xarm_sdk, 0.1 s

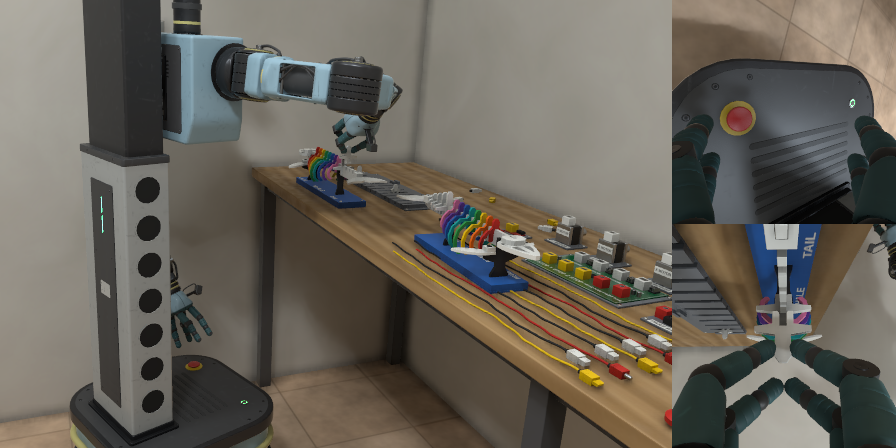R 393 -187 915, 25 72 -64, -94 33 0, 9, tips 18 -13 131, 19 12 131, -19 8 129, -19 -8 129. L 126 107 345, 19 -49 -85, -5 -87 49, 112, tips 19 66 131, 19 -66 131, -19 -66 131, -19 66 131. Base. Camera -764 -1355 1173, 67 69 -27, 73 -68 5
right.set_servo_cartesian([393.2, -186.8, 915.2, 180.0, 50.1, -109.4])
right.set_gripper_position(70)
right.move_thumb(18.4, -13.3, 130.8)
right.move_index(18.6, 12.0, 130.6)
right.move_middle(-18.6, 8.0, 129.0)
right.move_ring(-18.6, -8.2, 128.9)
left.set_servo_cartesian([126.0, 107.4, 344.9, 149.7, -11.2, 3.0])
left.set_gripper_position(850)
left.move_thumb(18.6, 66.1, 131.0)
left.move_index(18.6, -66.1, 131.0)
left.move_middle(-18.6, -66.1, 131.0)
left.move_ring(-18.6, 66.1, 131.0)
base.move(0.0, 0.0, 0.0)

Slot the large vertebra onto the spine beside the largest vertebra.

right.set_servo_cartesian([393.2, -186.4, 913.0, 179.8, 50.2, -109.4])
right.set_gripper_position(0)
right.move_thumb(18.4, -10.4, 128.9)
right.move_index(18.6, 6.1, 128.5)
right.move_middle(-18.6, 7.9, 129.1)
right.move_ring(-18.6, -8.1, 128.9)
left.set_servo_cartesian([126.1, 107.5, 344.8, 149.7, -11.2, 3.0])
base.move(-0.1, 0.0, 0.0)
